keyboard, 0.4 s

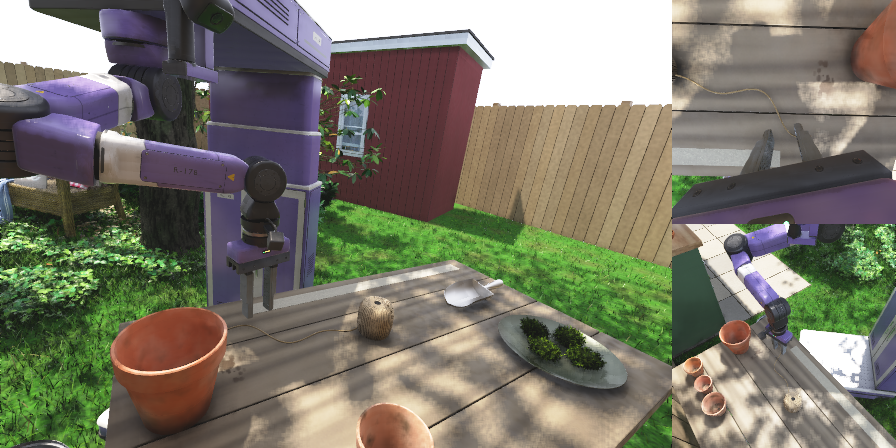R -124 359 552, 0 100 0, -71 0 -70, 36. Camera 415, 3 30 96, 100 -9 0

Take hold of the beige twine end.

> a1 f22 q6
